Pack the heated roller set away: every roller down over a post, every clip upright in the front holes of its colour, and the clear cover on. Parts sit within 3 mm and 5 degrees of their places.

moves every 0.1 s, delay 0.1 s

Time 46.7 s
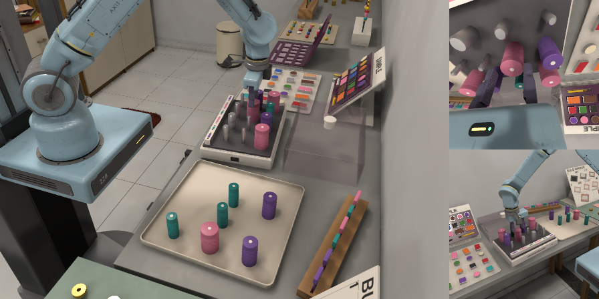C537 R522632492501600501526499597047e467528463

R492476461
R490493451
R490505446
R490509447
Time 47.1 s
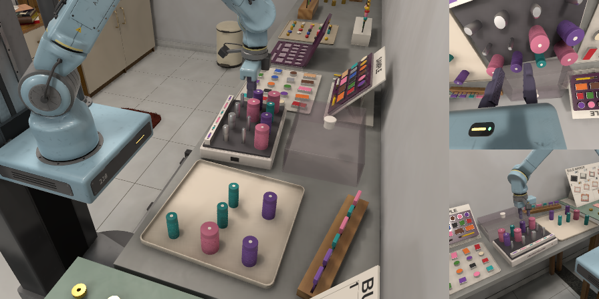C537 R519622476501600501526499597035e459519453

R490511447
R490511446
R490511447
R489511446
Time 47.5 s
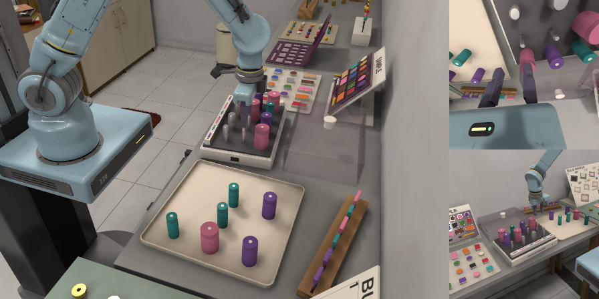C537 R515626452501600501526499597035e457517442

R490512447
R490512446499500501500
R490512447
R490514451
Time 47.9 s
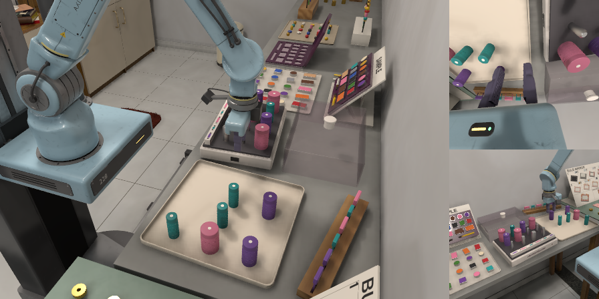C537 R510631429501600500526500597035e457518429

R492521460
R496525475
R498518488
R499506496
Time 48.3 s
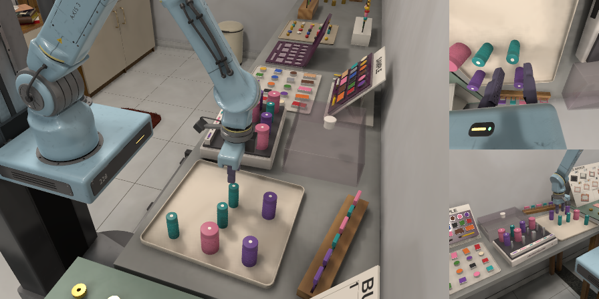C537 R507640412500600500526500597035e460522419

hold
hold
R500507500
R500514499
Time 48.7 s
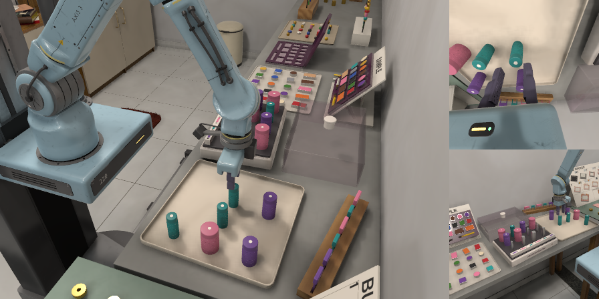C537 R507641410501600500526500597035e461523418

R500521499
R499522500500500500465
R500515500
R500506499
